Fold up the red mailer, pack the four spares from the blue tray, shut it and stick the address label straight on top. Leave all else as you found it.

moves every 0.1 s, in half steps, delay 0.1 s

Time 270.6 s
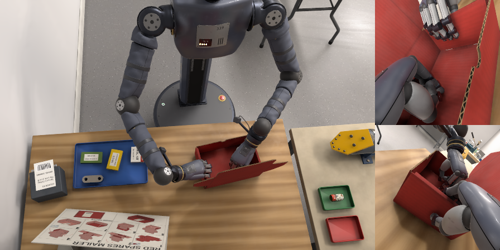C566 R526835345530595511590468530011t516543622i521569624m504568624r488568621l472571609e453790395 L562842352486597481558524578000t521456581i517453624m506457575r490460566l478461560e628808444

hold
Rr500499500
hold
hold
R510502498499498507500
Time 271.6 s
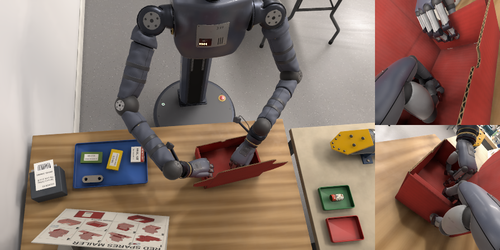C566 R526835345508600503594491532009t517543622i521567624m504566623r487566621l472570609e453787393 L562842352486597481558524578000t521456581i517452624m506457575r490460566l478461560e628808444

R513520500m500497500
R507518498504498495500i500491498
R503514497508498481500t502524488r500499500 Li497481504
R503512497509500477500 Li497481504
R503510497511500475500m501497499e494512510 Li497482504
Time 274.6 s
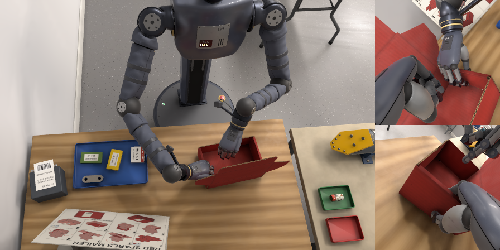C566 R527838344515599507593484532004t517548621i520568625m504567624r487565621l472567609e454788394 L543814356489596476539526588000t521456581i517452624m506457575r490460566l478461560e616810435

L397490523490464502500e401512487
L425492515492474504500
L465496507496488502500
hold
Rt499506498
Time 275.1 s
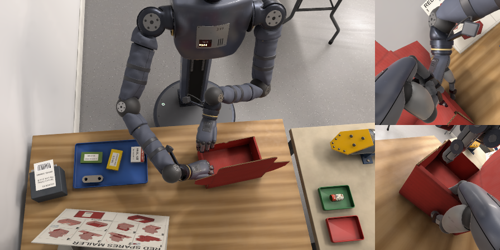C566 R527839344515599507593484532004t517548621i520568625m504566624r487565621l472567609e454788394 L525811360494594468519533593000t521456581i517452624m506457575r490460566l478461560e594814433

hold
L501502498
hold
L501504498
hold
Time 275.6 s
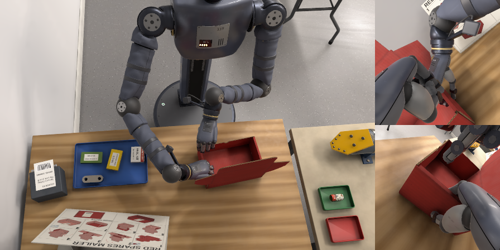C566 R527838344515599507593484532005t517548621i520568625m504566624r487565621l472567609e454788394 L525812360493594468519533593000t521456581i517452624m506457575r490460566l478461560e594814433

L501502498
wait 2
L510522501500504500500
L517542501500506500500
L514544502
L507538501500502500500
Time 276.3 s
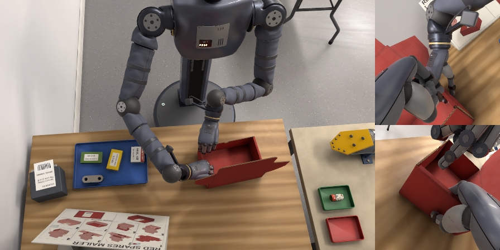C566 R527839344515599507593484532005t517548621i520568625m504566624r487565621l472567609e454788394 L527816360493594468521533592000t521456581i517452624m506457575r490460566l478461560e597815436

L504534501
L506528500
L506532500i499497501
L506544500
L508554499
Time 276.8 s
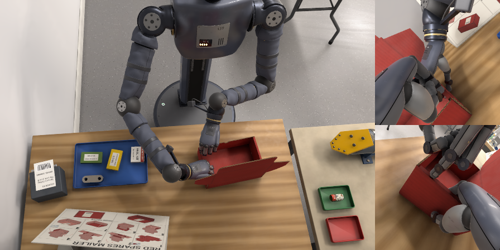C566 R527838345515599507593484532005t517547621i520568625m504566624r487565621l472567609e454788394 L528822360491594466522535591000t521456581i517452624m506457575r490460566l478461560e600816440

L510562498
L511564496
hold
hold
Rt502507497i501493498l500499500
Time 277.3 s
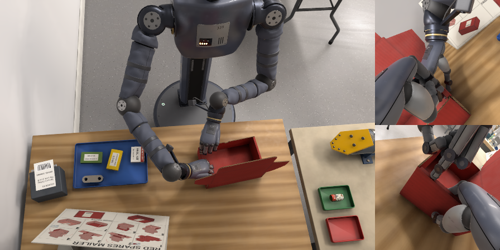C566 R527838345515599506593484532005t515547622i520568625m504566624r487565621l472567609e454788394 L528822361489592463522538590000t521456581i517449625m506457575r490460566l478461560e601816442

Li500501500
hold
R499506492 Li500502499
L509562492i501506498
hold
Rt502507497 Li501506498
